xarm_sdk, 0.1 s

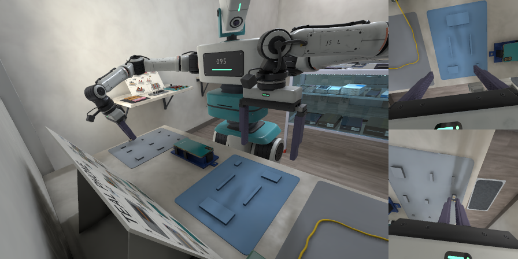R 457 -323 32, -39 1 -92, -1 -100 0, 13. L 352 298 123, 0 0 -100, -1 -100 0, 128. Base. Camera 798 489 393, -63 -67 -40, -70 71 -10
right.set_servo_cartesian([457.0, -322.6, 31.9, -179.9, 22.7, -0.7])
right.set_gripper_position(89)
left.set_servo_cartesian([352.4, 298.1, 123.3, 180.0, 0.1, -0.7])
left.set_gripper_position(850)
base.move(0.0, 0.0, 0.0)

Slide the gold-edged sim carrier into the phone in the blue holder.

right.set_servo_cartesian([449.7, -305.3, 59.9, -179.9, 22.7, -0.7])
right.set_gripper_position(48)
left.set_servo_cartesian([352.1, 298.5, 122.5, 180.0, 0.1, -0.7])
base.move(-0.1, 0.0, 0.0)
